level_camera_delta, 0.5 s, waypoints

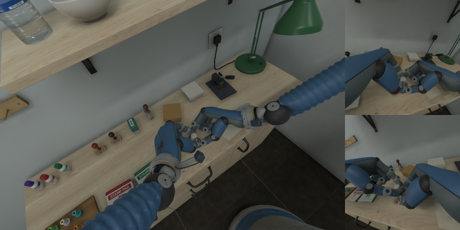R 10 646 288, -64 64 -42, -55 0 84, 6, tips 27 51 198, 29 95 200, 11 71 102, -19 68 90. L -4 597 280, 54 77 35, 54 0 -84, 6, tips 25 -51 198, 29 -94 200, 11 -71 102, -19 -68 91. Camera 1485, -12 83 54, 99 14 0

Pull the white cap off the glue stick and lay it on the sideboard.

R501502500500500500494t501516495i502484495m500501499r500501499 L483479491500500500494t502484495i502514496m500499499r500499499
